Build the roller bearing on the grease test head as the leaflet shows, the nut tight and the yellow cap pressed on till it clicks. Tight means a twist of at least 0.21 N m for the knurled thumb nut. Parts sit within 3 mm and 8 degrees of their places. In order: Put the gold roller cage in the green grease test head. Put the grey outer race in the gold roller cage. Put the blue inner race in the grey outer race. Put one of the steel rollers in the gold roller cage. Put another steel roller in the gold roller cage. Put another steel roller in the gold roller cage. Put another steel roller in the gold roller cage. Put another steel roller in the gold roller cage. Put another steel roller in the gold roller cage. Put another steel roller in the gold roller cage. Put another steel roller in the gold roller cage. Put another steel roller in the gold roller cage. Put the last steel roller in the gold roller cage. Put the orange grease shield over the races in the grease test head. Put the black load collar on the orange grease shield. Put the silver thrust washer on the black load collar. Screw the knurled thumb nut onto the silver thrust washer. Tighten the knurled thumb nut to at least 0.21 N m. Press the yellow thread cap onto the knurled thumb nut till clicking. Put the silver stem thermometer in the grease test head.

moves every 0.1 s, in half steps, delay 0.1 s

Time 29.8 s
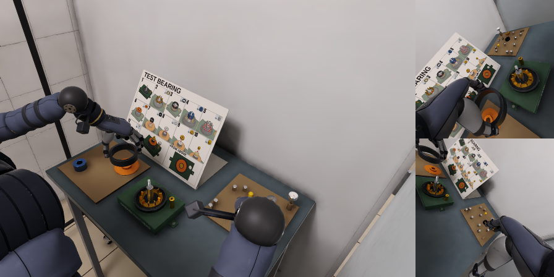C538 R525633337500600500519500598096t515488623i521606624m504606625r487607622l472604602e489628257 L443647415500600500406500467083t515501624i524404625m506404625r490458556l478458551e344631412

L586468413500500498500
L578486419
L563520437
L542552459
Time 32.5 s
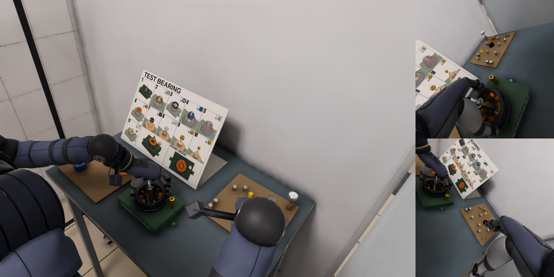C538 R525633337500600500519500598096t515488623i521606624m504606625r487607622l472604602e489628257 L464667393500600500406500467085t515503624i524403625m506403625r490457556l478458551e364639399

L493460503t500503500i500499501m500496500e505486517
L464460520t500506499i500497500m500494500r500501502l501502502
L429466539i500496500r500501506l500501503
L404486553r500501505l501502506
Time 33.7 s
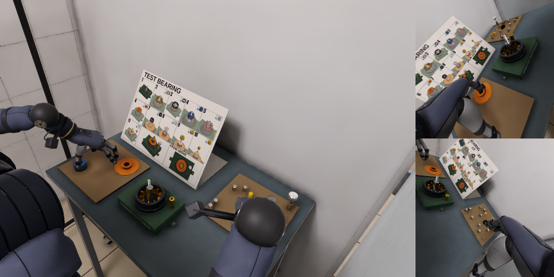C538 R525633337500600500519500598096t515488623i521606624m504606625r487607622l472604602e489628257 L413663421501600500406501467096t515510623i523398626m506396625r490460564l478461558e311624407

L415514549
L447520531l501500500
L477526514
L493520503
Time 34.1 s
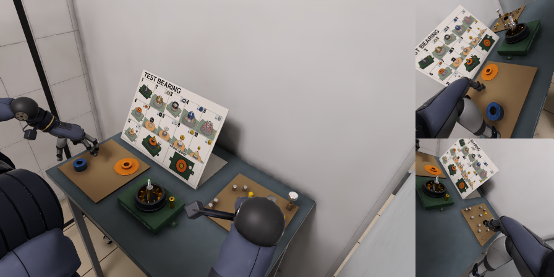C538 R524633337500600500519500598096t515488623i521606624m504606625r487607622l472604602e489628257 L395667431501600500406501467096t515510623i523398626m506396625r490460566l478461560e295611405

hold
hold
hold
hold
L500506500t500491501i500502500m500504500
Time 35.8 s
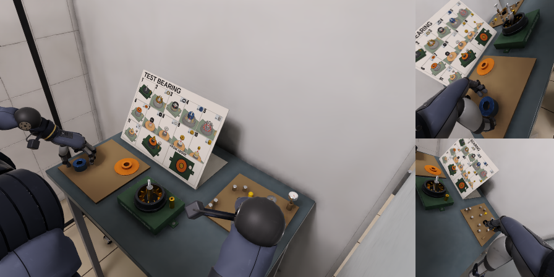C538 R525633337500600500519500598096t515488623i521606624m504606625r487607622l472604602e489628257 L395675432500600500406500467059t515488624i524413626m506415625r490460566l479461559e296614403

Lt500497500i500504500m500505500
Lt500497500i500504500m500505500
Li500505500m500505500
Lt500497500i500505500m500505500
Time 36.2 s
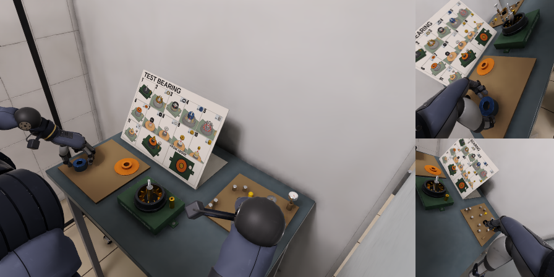C538 R525633337500600500519500598096t515488623i521606624m504606625r487607622l472604602e489628257 L395675432500600500406500467048t515483624i524418626m506421626r490460566l479461560e296614403

Lt499497500i500505500m500505500
Lt499496500i500506500m500505500
Lt500501500i500506500m500500499
Li500506500
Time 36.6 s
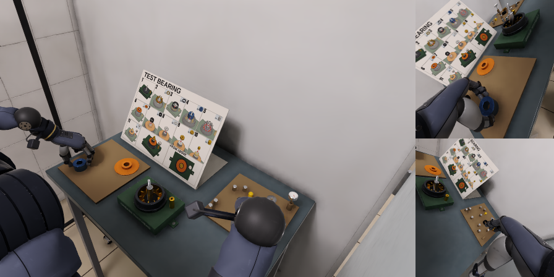C538 R525633337500600500519500598096t515488623i521606624m504606625r487607622l472604602e489628257 L395675432500600500406500467041t515481625i524425626m506426626r490460566l479461560e295614404

Lt500495499i500503499m500504499l500500499
L498498500t501486498i499506499m500508499r500500497l500500498
Lt501481496i499509498m500510498l501500497
L500492500t501483497r500500497
L504476499r500500497l501499497
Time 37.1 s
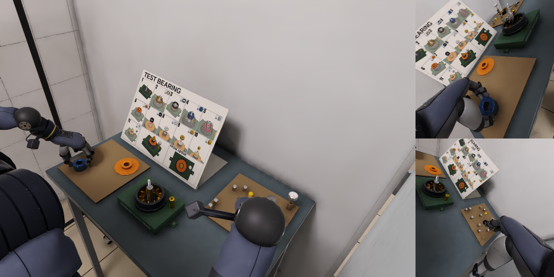C538 R525633337500600500519500598096t515488623i521606624m504606625r487607622l472604602e489628257 L395675432500600500406500467038t515480624i524427626m506427625r490460564l479461558e295614404

L513458494t501481496i499510498m500510497r500500497
L543446476t501479495i498511497m500511496r500500497l500500498
L575444457t502476494i498512497m500512496r500500497l500500498
L596446447l500500498e587554525
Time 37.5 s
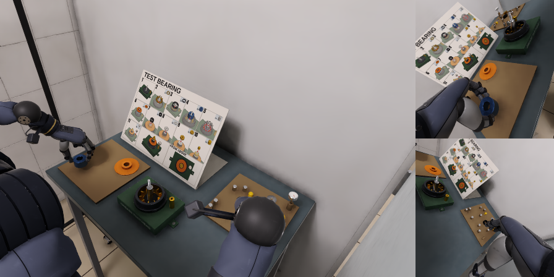C538 R524633337500600500519500598096t515488623i521606624m504606625r487607622l472604602e489628257 L399667429501600500406501467038t515480624i524428626m506427625r490460561l479460555e298614405

L605448443500500502500r500499497l500499498e607554528
L607448443l500499498
L605446443
L605446443r499499498l500499498
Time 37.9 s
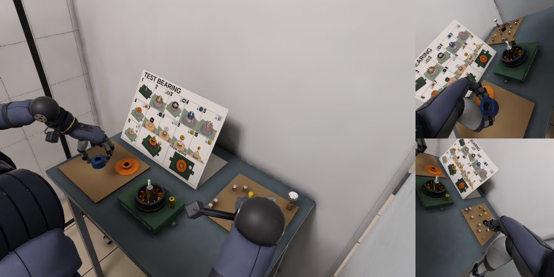C538 R525633337500600500519500598096t515488623i521606624m504606625r487607622l472604602e489628257 L421656417500600500406500466038t515480624i524428625m506428625r491459558l479459553e320626411

L605448441
L605448441
L605450443r500498499
L602458444500500498500
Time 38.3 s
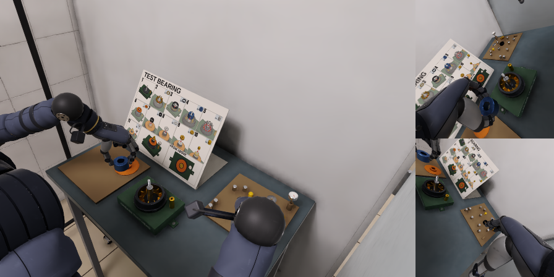C538 R525633337500600500519500598096t515488623i521606624m504606625r487607622l472604602e489628257 L445645404499600500406499466038t515480624i524428625m506428625r490458556l478458551e351630413

L594474447
L560520465
L525562484
L502566498
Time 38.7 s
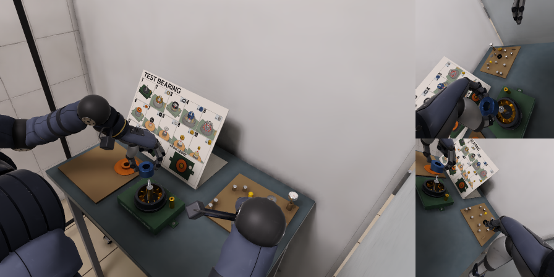C538 R525633337500600500519500598096t515488623i521606624m504606625r487607622l472604602e489628257 L464641394500600500406500466038t515480624i524428625m506428625r490457556l478458551e373629408

L495548503
L498526502
hold
hold
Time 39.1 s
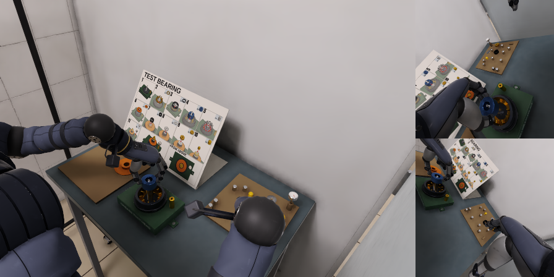C538 R524633337500600500519500598096t515488623i521606624m504606625r487607622l472604602e489628257 L465652394500600500406500466038t515480624i524428625m506428625r490457556l478458551e369633405

hold
hold
L498498500
hold
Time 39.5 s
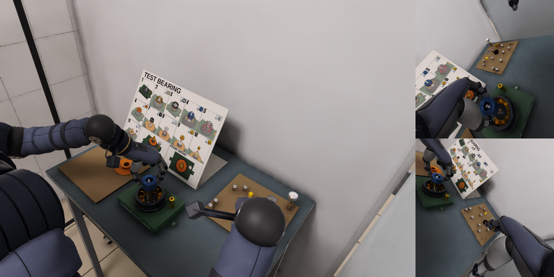C538 R525633337500600500519500598096t515488623i521606624m504606625r487607622l472604602e489628257 L465652393500600500406500466038t515480624i524428625m506428625r490457556l478458551e369633405

L498502500
L500510500
L500518500
L500526500e492504500
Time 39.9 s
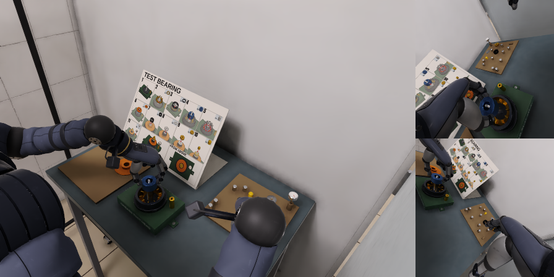C538 R525633337500600500519500598096t515488623i521606624m504606625r487607622l472604602e489628257 L465654393500600500406500466038t515480624i524428625m506428625r490457556l478458551e369634405

L500536500
L500542502
L500538502
L500530500
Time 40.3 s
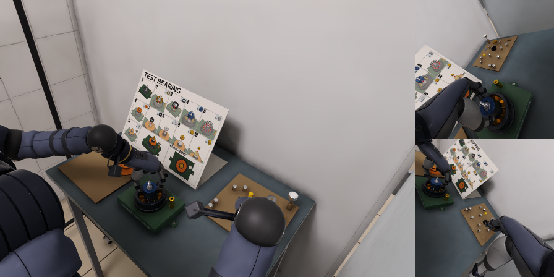C538 R525633337500600500519500598096t515488623i521606624m504606625r487607622l472604602e489628257 L465661393500600500406500466038t516481624i524428625m506428625r490457556l478458551e366635404

L500518500
hold
hold
hold
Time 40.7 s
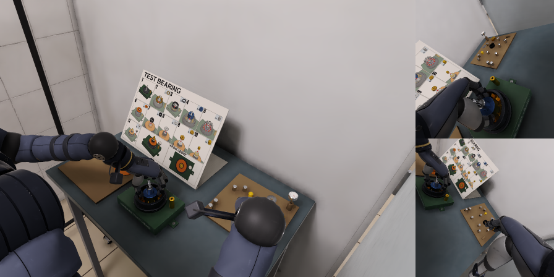C538 R525633337500600500519500598096t515488623i521606624m504606625r487607622l472604602e489628257 L465666393500600500406500466038t516480624i524428625m506428625r490457556l478458551e365637403

Rm500499500
Ri498500500m500485500r500492501l500499501
Ri496500500m500453485r500462496l502480507
Ri495500500m501444465r502437471l505448499
Ri496500500m502456453r502445450l507437472
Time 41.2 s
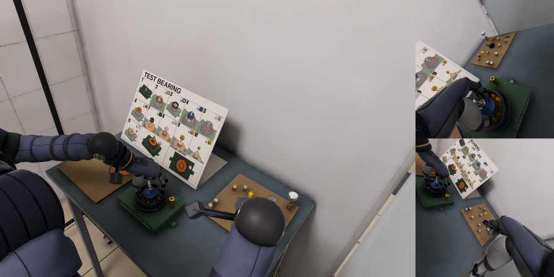C538 R525633337500600500519500598087t515488623i518605624m504575620r487583622l473594607e489628257 L465666393500600500406500466038t516480624i524428625m506428625r490457556l478458551e365637403

Rm502481463r502471450l505456452 Li499510498m499512496
Rr501494474l502485459
Rm501499494l500500480
Rr501500498
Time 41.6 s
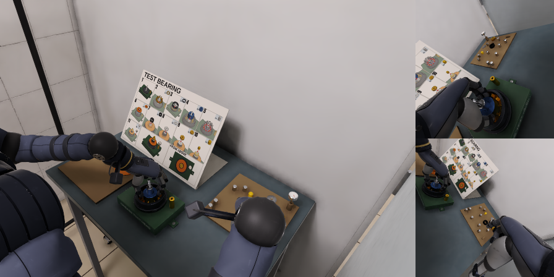C538 R525633337500600500519500598072t515488623i515605624m506544576r490540570l478539563e489628257 L465666393500600500406500466037t516480624i524428625m505428625r490457556l478458551e365637403

R502506509500492500500t500508501i500487501m500500499r500500496l501500498 Lt500488498i499505499m500506498
R508518522500480500500t500512501i500483501 Lt500499500i500501500m501500500
R515532538500466500500t500513501i500485501 Lt500502500i500498500m500499500
R520546553500454500500t500513500i500487500 L500496502t500503500i500497500m500497500
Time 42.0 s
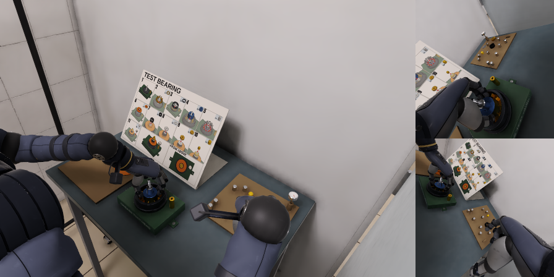C538 R526636341500600500508500600056t515497624i515591625m506544574r490540566l479539560e490627258 L465666393500600500406500466040t516482625i524427626m506427625r490457556l478458551e365637403

R523552561500446500500t500513500i500486500 L500484500t500503500i500496500m500496500
R525554564500444500500t500513500i500488500e548488560 L500468500t500503500i500496500m500496500
R525554564502444500500t500512500i500488500e543494575 L495448503t500501500r500501502l500501501
R522552565502444500500t500511500i500489500e539496585 L488428508r500502506l501502505
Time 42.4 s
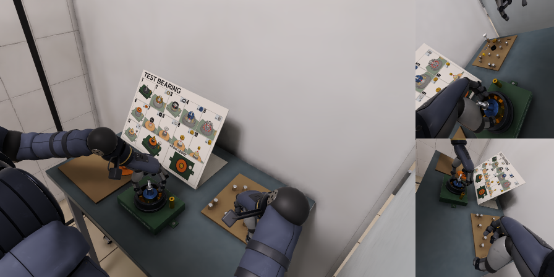C538 R531648354500600499467501595033t515512624i515576625m506544574r490540566l479539560e501624268 L465661393501600500406501466047t516485625i524423626m506423625r490457556l478458551e366636404

R522552565502444498500t500510500i500496500e535498596 L474418519m501499500r500502505l500502504
R523554563502442498500t500509500i500495500e526496607 L457420535t499499500r500501507
R523552563500444500500t500500499 L437436551r500501505l501502503
R523550563500446500500t501508498i501487497m500500498r500501498l500500498 L421454564
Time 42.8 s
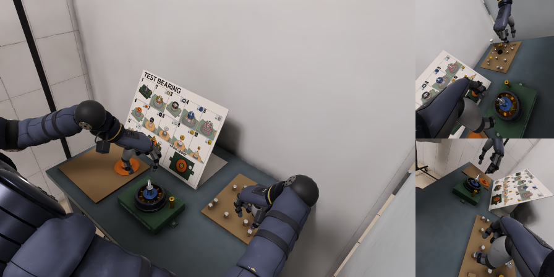C538 R536660368500600500430500571018t515523624i516569625m506544574r490540566l479539560e508623289 L458643399501600500406501466047t515485625i524422626m506422625r490459563l478460555e365631410

R515546548500458498500t500503500i500498500m500499500r500501500l500501500 L410470575r500500502
R508540524500476498500t501509499i501493498m500500499r500501499l500500499 L406478576r500500501l500500501
R503528507t499498501i499505501m500500501r500500501l500500501 L403478573
Rt500502500i500498500 L403478573l500499501
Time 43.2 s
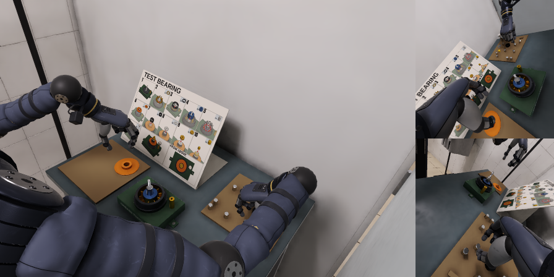C538 R539670377499600499414500551008t516529623i516561624m506543573r490541565l479539559e510619310 L438637415501600500406501466047t515484625i524422626m507422625r490460566l479462558e347626417

R502502498500500498500t500509498i501492498m500500498r500500498l500500498 L404480575
Rt500502500i499500500m500500501r501500500l501500500 L406482578500498502500l500499501
Rt500498501i499506501m500500501r500500501 L410488575l500500501
Rt499494502 L418500566l500500501
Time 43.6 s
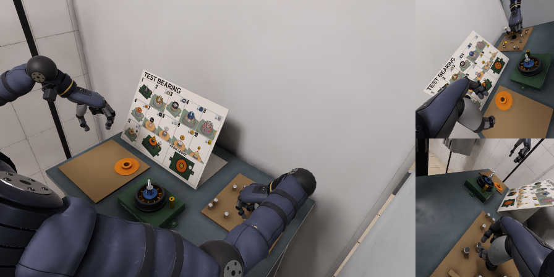C538 R539671377500600500414500550003t516533623i516559624m506543573r490540565l479539558e510619311 L416632432500600500406500466047t515484625i524422626m507422625r490460566l479461559e324619419

Rl500500501 L442516546
L474534521
Rt500499500 L495534505
hold
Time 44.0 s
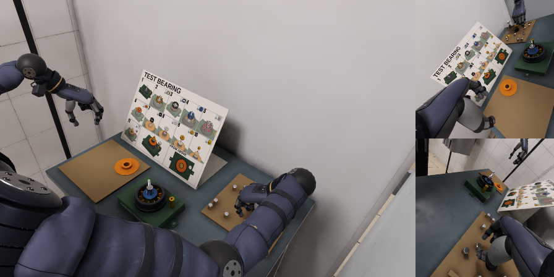C538 R539671377500600500414500550012t515528625i515566625m506544575r490540567l479539560e510619311 L406637440500600500406500466047t515484625i524422626m507422625r490460566l479461559e310614415

R500500500 L502504498
hold
hold
R500510500502500500500
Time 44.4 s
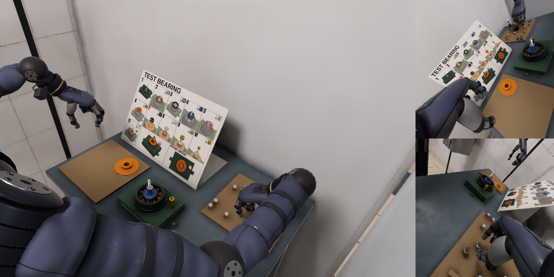C538 R539671377500600500414500551012t515527624i515566625m506544575r490540567l479539560e510619311 L406638440500600500406500466047t515484625i524422626m507422625r490460566l479461559e310615414

R502522500
R500524500
R500520502
R500514500
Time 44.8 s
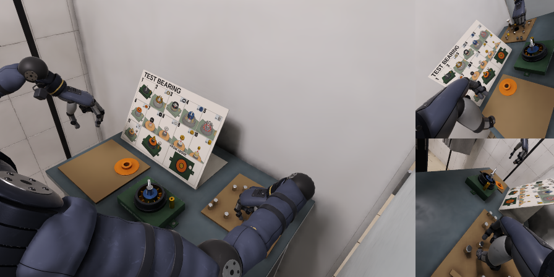C538 R539675377500600500414500551012t515527624i515566625m506544575r490540567l479539560e510620312 L406638440500600500406500466047t515484625i524422626m507422625r490460566l479461559e310615414

hold
hold
Rt500505500i500497500
Rt500506500i500496500
Ri500496500
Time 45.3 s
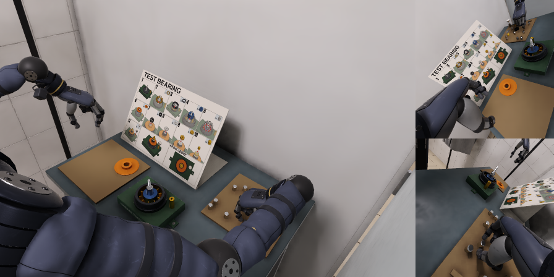C538 R539676377500600500414500551010t515529625i515565625m506544574r490540567l479539560e509620312 L406638440500600500406500466047t515484625i524422626m507422625r490460566l479461559e310615415

Rt500505500i500496500
Rt500505500i500495500
Ri500495500
Rt500501500i500499500
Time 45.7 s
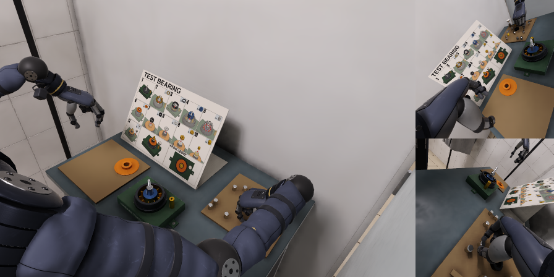C538 R539676377500600500414500551003t515535625i515561626m506544574r490540567l479539560e509620312 L406638440500600500406500466047t515484625i524422626m507422625r490460566l479461559e310615415

R500498500t501504498i501495498m500500498r500500498l500500499
R500494500m500500497r500500497l500500497
R498478502t500507498i501494498
R493458503m500500497r500500497
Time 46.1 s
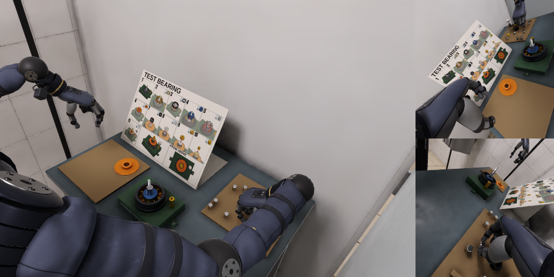C538 R539675377500600500414500551002t515535624i516560625m506544572r490540564l478539558e509620312 L406638440500600500406500466047t515484625i524422626m507422625r490460566l479461559e310615415

R474438507500498500500t500506499m500500497r500500497l501501498
R448430515500494500500m500500497r500501498
R418444525500488500500
R394462533500482502500
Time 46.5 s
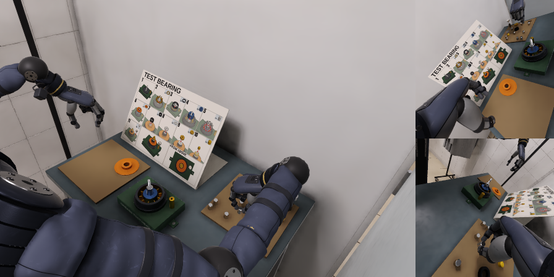C538 R531662380501600501412500548002t515535625i516560625m506544569r490541562l479540555e510620308 L406638440500600500406500466047t515484625i524422626m507422625r490460566l479461559e310615415

R381472536500480502500
R381474538500480500500e487514516
R381476536500480502500e492504521
R381474536500480502500
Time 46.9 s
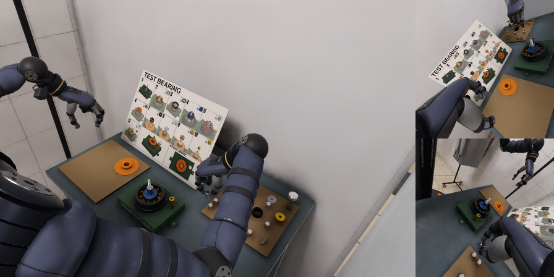C538 R505655388501600500406501534002t515535625i516560625m507544569r490541562l479540555e506625310 L406638440500600500406500466047t515484625i524422626m507422625r490460566l479461559e310615415

R381474538500480502500e482508543
R381474538500480502500e487498546
R381476536500482502500e482498554
R388484534500482500500e469506557
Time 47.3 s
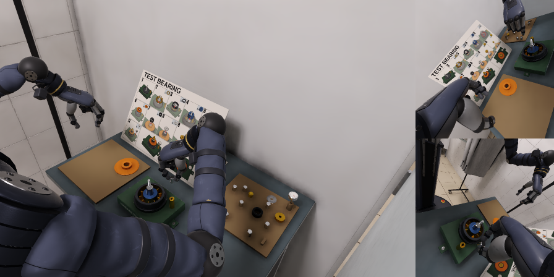C538 R479649396500600500402500519002t515535625i516560625m507544569r490541562l479540555e503625319 L406638440500600500406500466047t515484625i524422626m507422625r490460566l479461559e310615415

R420518525502488500500
R455552514502494502500
R483560505
R498544500t502506498r500500499
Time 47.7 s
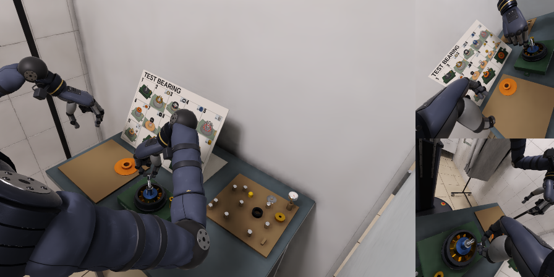C538 R463656401500600500401500511002t515535625i516560625m507544569r490541562l479540555e497628327 L406638440500600500406500466047t515484625i524422626m507422625r490460566l479461559e310615415

R502522498
hold
hold
R500500500
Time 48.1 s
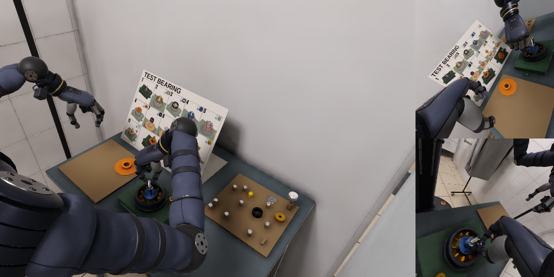C538 R463660400500600500401500511001t516535624i516560625m507544569r490541561l479540555e495630326 L406638440500600500406500466047t515484625i524422626m507422625r490460566l479461559e310615415

hold
hold
hold
R500506500
R500512498
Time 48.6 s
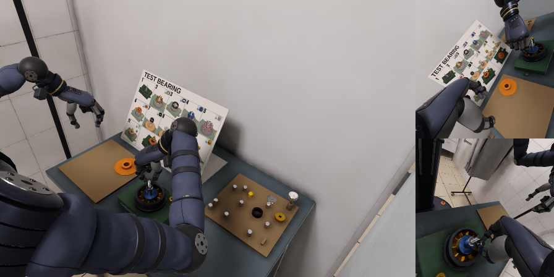C538 R463660401500600500401500511001t516535624i516560625m507544569r490541561l479540555e495630326 L406638440500600500406500466047t515484625i524422626m507422625r490460566l479461559e310615415

R500512498
R500512500
R500512500
R500512500
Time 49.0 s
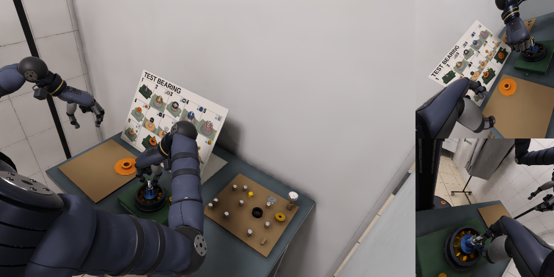C538 R463663400499600500401499511001t516535624i516560625m507544569r490541561l479540555e495630325 L406638440500600500406500466047t515484625i524422626m507422625r490460566l479461559e310615415

hold
hold
hold
Rt500503500i500497500
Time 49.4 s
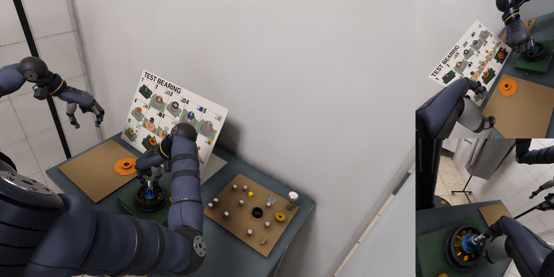C538 R463664400500600500401500511001t516535624i516560625m507544569r490541561l479540555e495631325 L406638440500600500406500466047t515484625i524422626m507422625r490460566l479461559e310615415

R500498500t500499500i500499500
R500496500t500498500i500501500
R500492500t500497499i500503499
R500476500t500497500i500504500
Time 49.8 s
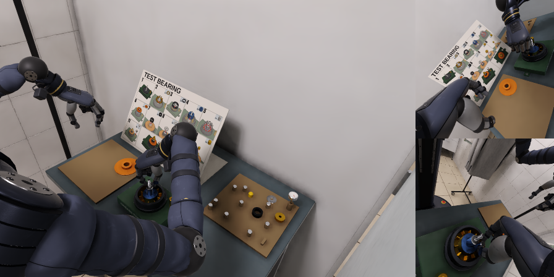C538 R463664400500600500401500511004t516533625i516561626m507544569r490541561l479540555e495631325 L406638440500600500406500466047t515484625i524422626m507422625r490460566l479461559e310615415

R507458497t500494500i500506500m500500502r500500501l500500501
R528442491500504500500i500503500r500500502l500500502
R556438484500510500500m500500502l500499503
R590462474498516500500i499500500m500500502r500500502
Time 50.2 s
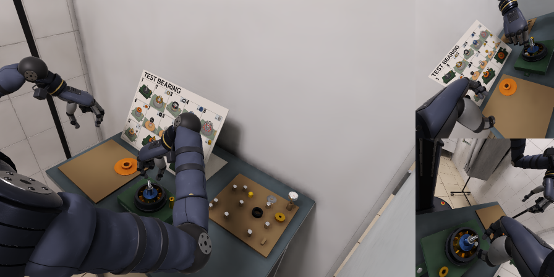C538 R467653399500600501401500513012t515528624i516566625m507544570r490541562l479540556e497628325 L406638440500600500406500466047t515484625i524422626m507422625r490460566l479461559e310615415

R614490469498522500500m500500502r500500502l500499502
R625506465500526500500m500500502r500500502
R625508465500526500500m500500502r500500502l500500501
R622508466500526500500
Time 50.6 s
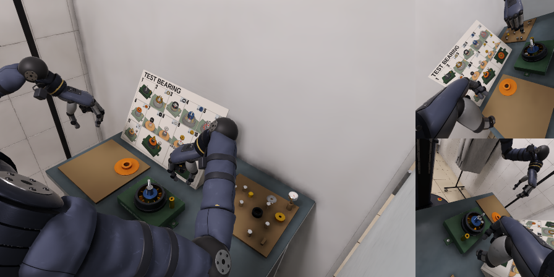C538 R493651392500600500405500530012t515527624i515566625m507544572r490541565l479539559e506623315 L406638440500600500406500466047t515484625i524422626m507422625r490460566l479461559e310615415

R622510466500526500500m500500502
R616518467498524500500
R603532473498520498500
R564556484500512498500
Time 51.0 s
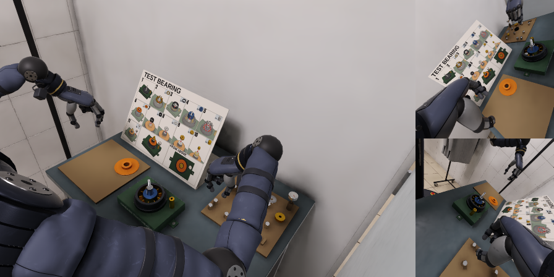C538 R519654385499600500412499548012t515527624i515566625m507543574r490541566l478539559e511619307 L406638440500600500406500466047t515484625i524422626m507422625r490460566l479461559e310615414

R524574492
R504568499
R500548502
R498524500
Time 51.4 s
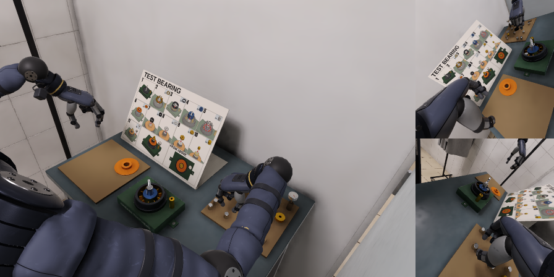C538 R525669384499600500414499551012t515527624i515566625m507543574r490541566l478539559e510620307 L406638440500600500406500466047t515484625i524422626m507422625r490460566l479461559e310615415

hold
R500500500
hold
hold
R498510500
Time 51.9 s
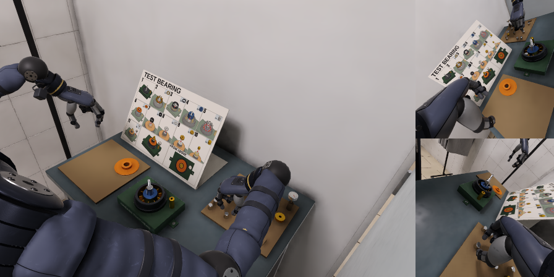C538 R525671384500600500414500551012t515527624i515566625m507543574r490541566l478539559e509621307 L406638440500600500406500466047t515484625i524422626m507422625r490460566l479461559e310615415

R498522500
R500526500
R500522500
R500512500
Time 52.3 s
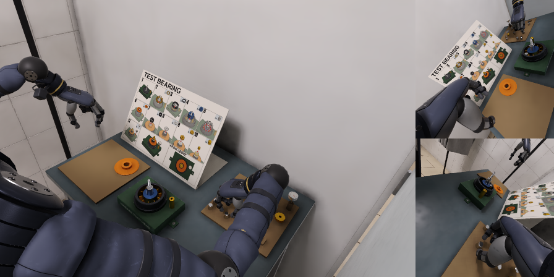C538 R525674384500600500414500551012t515527624i515566625m507543574r490541566l478539559e508622308 L406638440500600500406500466047t515484625i524422626m507422625r490460566l479461559e310615415

R500504498
hold
hold
Rt499504500i500496500
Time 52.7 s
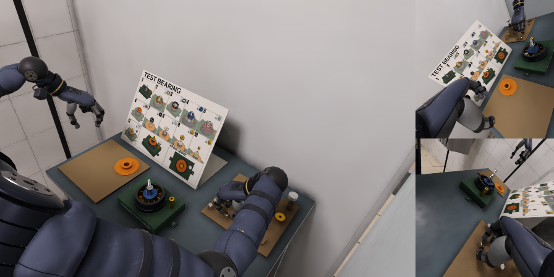C538 R525676383500600500414500551012t515527624i515566625m507543574r490541566l478539559e508623308 L406638440500600500406500466047t515484625i524422626m507422625r490460566l479461559e310615415

Rt500505500i501495500
Ri501495500
Rt500505500i501495500
R500500500t500504500i500495500
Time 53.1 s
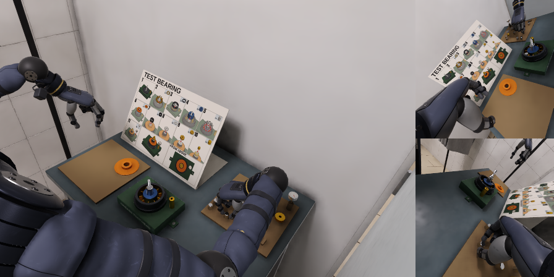C538 R525676384500600500414500551006t515532624i516562626m507544575r490541566l478539559e508623308 L406638440500600500406500466047t515484625i524422626m507422625r490460566l479461559e310615415

Rt499504500i500495500
Rt500502499i500497499
R500498500t500504498i501495498m500500497r500500498l500500499
R500494500r500500497l501500497
